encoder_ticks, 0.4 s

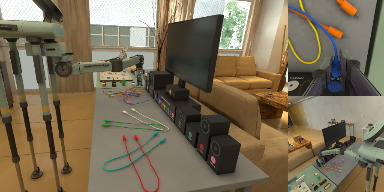R joints 8 94 -88 64 90 -91 54, 832 264 57, 6 0 -100, -2 100 0, 12. Torso joints 596. Base. Camera 482 -1355 487, 23 92 -32, 97 -23 4
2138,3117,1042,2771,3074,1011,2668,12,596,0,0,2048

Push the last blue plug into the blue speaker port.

2123,3116,1043,2731,3071,1010,2648,0,596,0,0,2048
